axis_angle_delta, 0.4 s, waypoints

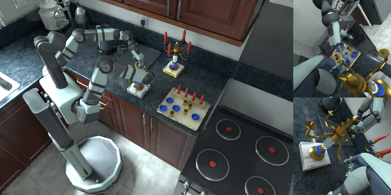R 508 -217 204, 0 0 -100, 71 71 0, 61, tips 13 -11 103, 13 88 104, 5 37 62, -9 34 55. L 543 -81 260, -4 2 -100, -16 99 3, 0, tips 1 -45 96, 20 -50 104, 5 -47 103, -9 -37 46. Base. Camera -91 -902 1212, 40 47 -78, 75 -66 -1

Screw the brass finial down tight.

right position: -0.1 0.0 0.0; gripper: 6.1; thumb: 0.0 0.0 -0.1; index: 0.0 0.0 0.0; middle: 0.0 0.0 0.0; ring: 0.0 0.0 0.0
left position: -0.2 0.1 -0.1; rotation: 0.87 0.49 0.05 0.4; thumb: 1.2 1.2 0.7; index: -0.1 0.2 0.0; middle: 0.0 0.0 0.0; ring: 0.0 0.0 0.0
base: 0.0 0.0 0.0
